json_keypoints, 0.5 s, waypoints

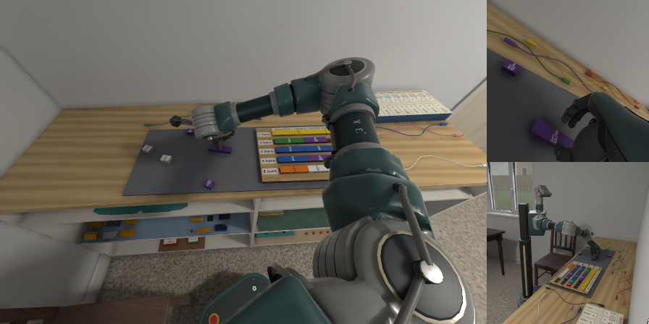R 564 -218 54, 3 -3 -100, 74 -67 4, 33, tips 15 23 124, 24 71 125, 6 71 125, -10 40 66, -21 39 60. Base. Head -32 52. Camera 117 -44 544, 52 -32 -79, -53 -85 0
{"arm": {"points": [560.4, -214.6, 173.7, 544.2, -200.0, 52.7, 583.4, -235.8, 54.8], "thumb": [15.2, 22.8, 124.3], "index": [23.5, 70.6, 125.4], "middle": [6.5, 71.0, 125.2], "ring": [-9.7, 40.4, 66.2], "little": [-21.2, 39.2, 59.8]}, "base": [0.0, 0.0, 0.000], "head": [-0.558, 0.910]}

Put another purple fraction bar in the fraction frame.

{"arm": {"points": [562.1, -215.2, 146.7, 548.1, -202.8, 25.8, 582.7, -234.0, 27.7], "thumb": [15.2, 26.8, 124.3], "index": [23.5, 66.7, 125.4], "middle": [6.5, 67.0, 125.2], "ring": [-9.7, 40.4, 66.3], "little": [-21.1, 39.3, 59.9]}, "head": [-0.551, 0.911]}
